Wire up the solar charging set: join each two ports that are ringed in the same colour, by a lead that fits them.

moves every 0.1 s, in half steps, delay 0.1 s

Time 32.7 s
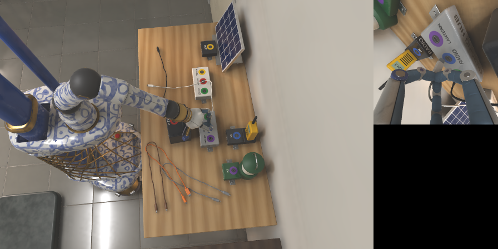C568 R515788366564576507459526588000t500490632i504502631m493507633e416684357

R498508504510514503500m512490489
R501508506508512503500
R500508504508512503500
R500506504508510501500
R498504504506508501500
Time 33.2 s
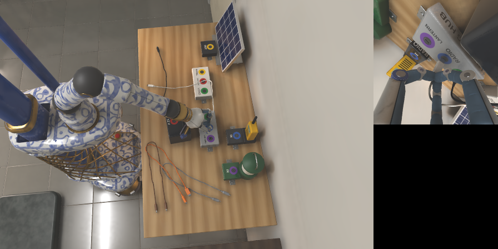C568 R515791367563577506470517594000t500491633i504502632m493507633e418684359

R498504502504506502500
hold
hold
hold
R504500500502504502500
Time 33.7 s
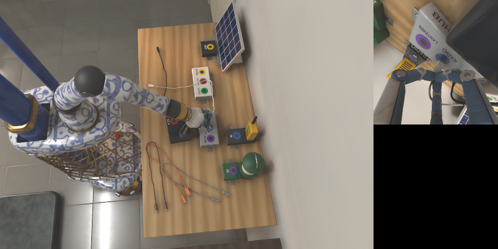C568 R515792367563577506474514596000t500491633i504502632m493507633e418685360

R506502501504508504500
R506502503
R504502502
R504502502
R502504502
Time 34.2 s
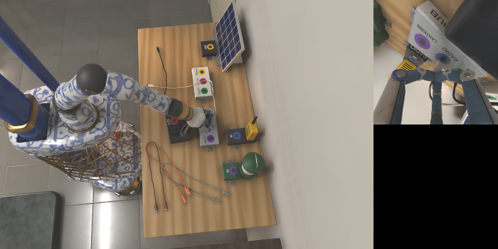C568 R516792368562578505477512597000t500491633i504502632m493507633e420685362

hold
R498504498
R498506498t500511492i487492489m514489487
Rt500512491i485492487m515488485
Rt500513490i484491485m517487483
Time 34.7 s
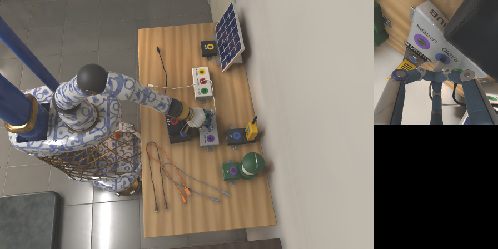C568 R516793368562578505477512597000t500491632i504502632m493507633e420685361

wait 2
R500510500496500504500
R498514500495500506500
R498518500495500506500
R496520498493500509500
R496522498493500509500
